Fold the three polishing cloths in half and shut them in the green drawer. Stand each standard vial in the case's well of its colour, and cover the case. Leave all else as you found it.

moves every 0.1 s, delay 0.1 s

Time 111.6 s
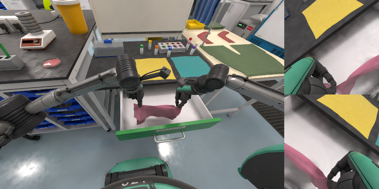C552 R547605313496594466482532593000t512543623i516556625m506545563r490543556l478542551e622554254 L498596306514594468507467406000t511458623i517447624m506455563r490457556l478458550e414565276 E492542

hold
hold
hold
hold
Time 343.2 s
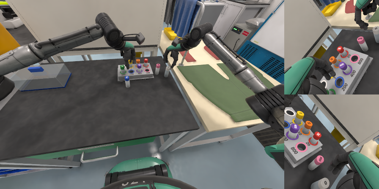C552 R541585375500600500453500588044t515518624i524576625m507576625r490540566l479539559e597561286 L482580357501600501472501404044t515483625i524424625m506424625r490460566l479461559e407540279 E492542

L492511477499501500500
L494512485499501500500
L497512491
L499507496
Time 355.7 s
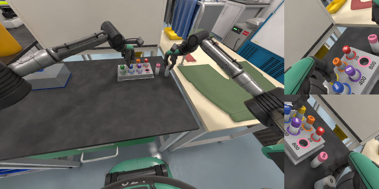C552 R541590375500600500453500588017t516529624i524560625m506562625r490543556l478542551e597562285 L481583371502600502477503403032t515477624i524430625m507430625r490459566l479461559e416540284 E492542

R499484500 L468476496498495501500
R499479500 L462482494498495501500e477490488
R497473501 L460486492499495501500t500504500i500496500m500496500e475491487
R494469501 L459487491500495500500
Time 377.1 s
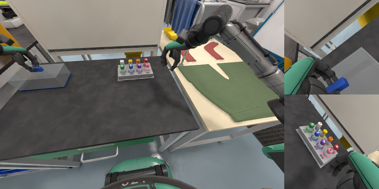C552 R535569343500600500442500582033t515523624i524571625m506571625r490540566l479540559e609556277 L355585355500600500516500401014t515469624i524441626m506440625r490460565l479461559e380542250 E492542

R521499477500497500500 Lt504468487i497517494m499513494
R519499479499497500500 Lt503470487i496517493r500500497l501500497
R514499484 Lt503470487i496518493m500513494r500500497l501499497
R510499489499498500500
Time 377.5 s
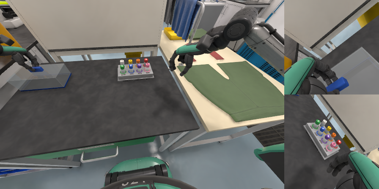C552 R542569335500600500439500580033t515523624i524571625m506571625r490540566l479540559e617551266 L355585355500600500516500401012t515468624i523441626m507441624r490460562l479460555e379542250 E492542

R505500494 Lt504470487r500500497l500500498
Ll500500498
R500500500500500500500 Lr500499497l500500498
hold
Lm498513494r500499498l500499498
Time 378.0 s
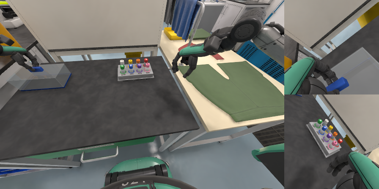C552 R543569334500600500439500579033t515523624i524571625m506571625r490540566l479540559e619549264 L355585355500600500516500401012t515468624i524442626m507441625r490459558l479460553e379542250 E492542

L501498500
L501496500
L500494500r500499499l500499499
L500491500
L500489499
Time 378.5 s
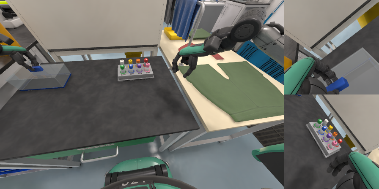C552 R543569334501600500439500579033t515523624i524571625m506571625r490540566l479540559e619549264 L355583355500600500516500401012t514468624i524441626m506440625r490458557l478458551e380541250 E492542

L501489499r499499499
L501489499
L500491500
L500494500
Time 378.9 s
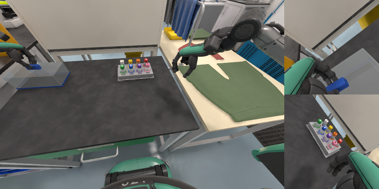C552 R543569334501600500439500579033t515523624i524571625m506571625r490540566l479540559e619549264 L355580355500600500516500401012t514468624i524441626m506440625r490457556l478458551e380540250 E492542

hold
hold
hold
hold
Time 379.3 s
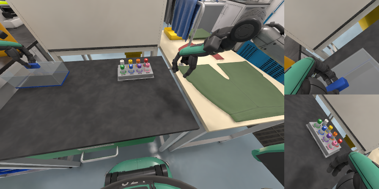C552 R543569334501600500439500579033t515523624i524571625m506571625r490540566l479540559e619549264 L355579355500600500516500401012t514468624i524441626m506440625r490457556l478458551e380540250 E492542

hold
hold
L501498499
hold
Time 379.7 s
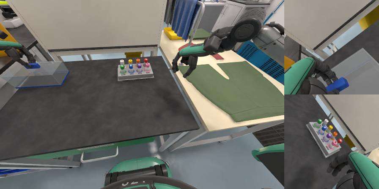C552 R543569334501600500439500579033t515523624i524571625m506571625r490540566l479540559e619549264 L355579355500600500516500401012t514468624i524441626m506440625r490457556l478458551e380540250 E492542

hold
hold
L501493499
L503487500
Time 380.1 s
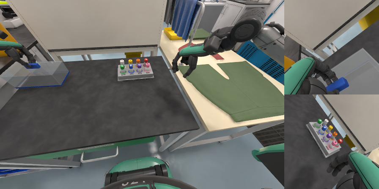C552 R543569334501600500439500579033t515523624i524571625m506571625r490540566l479540559e619549264 L355578354500600500516500401012t514468624i524441626m506440625r490457556l478458551e380540250 E492542

L505479501
L508475501501499500500
L513472502501499499500
L518473503501499499500
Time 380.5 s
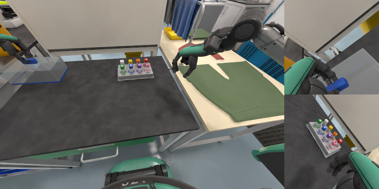C552 R543569334501600500439500579033t515523624i524571625m506571625r490540566l479540559e619549264 L358570355500600501517501401012t514468624i524441626m506440625r490457556l478458551e380537250 E492542

L525477504
L529483504501500500500e500494501
L531486505e501495500
L532488504e501494502
